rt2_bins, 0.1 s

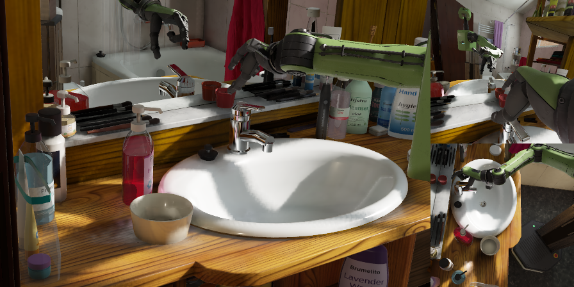R 538 -564 1045, 63 -16 -76, 29 -86 41, 41, tips 15 9 124, 15 85 126, 6 44 74, -10 40 66. Camera 103 865 1477, 29 -88 -37, -94 -33 5

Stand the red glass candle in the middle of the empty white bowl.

0 132 119 126 139 130 111 146 128 128 128 128 128 128 128 128 128 128 128 128
